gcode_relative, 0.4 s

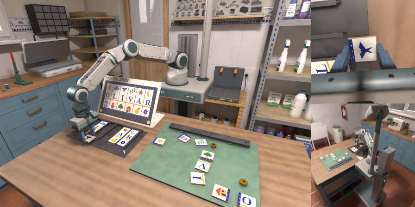R 712 -203 38, 0 1 -100, 100 2 0, 49. Base. Camera 1148 423 531, -79 -44 -43, -47 88 -3

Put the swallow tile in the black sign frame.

G91 G1 X0.0 Y0.2 Z-4.6 A0.0 B0.0 C0.0 S38.9
